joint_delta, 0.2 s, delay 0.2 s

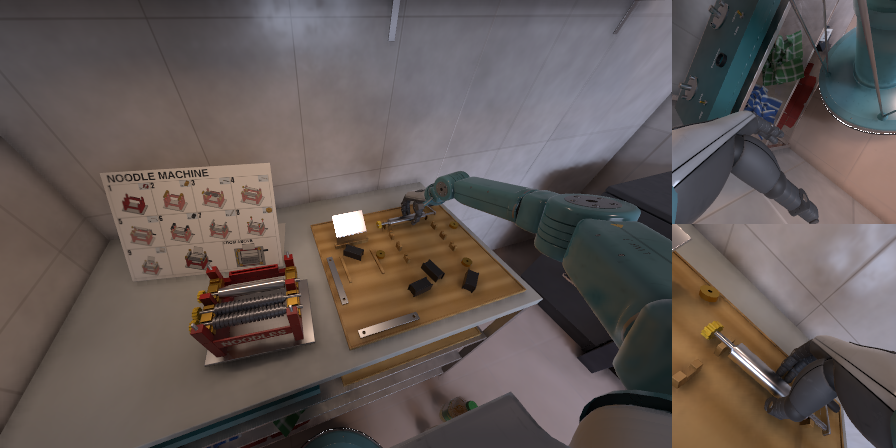R joints 76 49 -88 53 84 -34 6, 638 -450 832, 0 0 -100, 100 -1 0, 34, tips 15 22 124, 21 71 125, 4 71 125. L joints -55 20 0 110 0 -35 1, 25 336 610, -38 27 -89, -88 21 43, 96, tips 15 12 123, 21 -106 124, 4 -106 125. Torso joints 300. Base. Head -17 43. Camera 150 -25 1360, 69 -22 -69, -30 -95 0

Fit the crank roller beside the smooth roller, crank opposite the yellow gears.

R500501500501499500501472t500513500i500488500m500487500 Lt500500500 B500500500
